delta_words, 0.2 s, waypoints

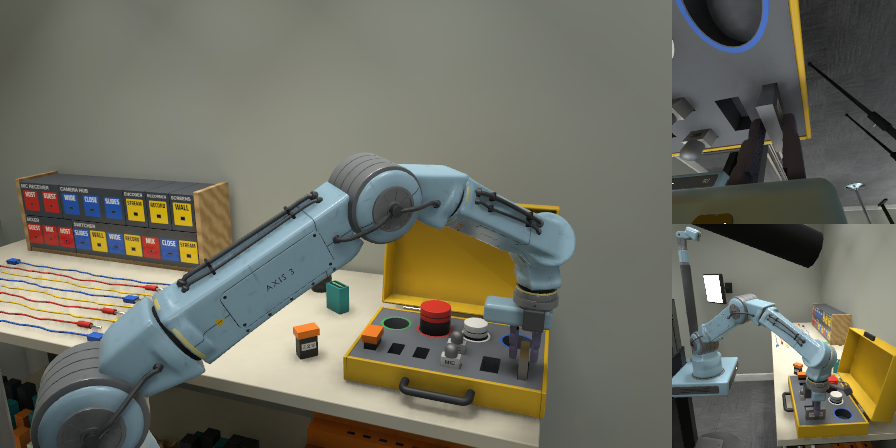R 315 462 820, 0 100 0, 93 1 -36, 21. Base. Camera 544, -1 27 96, 100 2 0

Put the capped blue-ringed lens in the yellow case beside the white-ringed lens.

R left 8 up 30 away 5 tipaway 0 B500500500
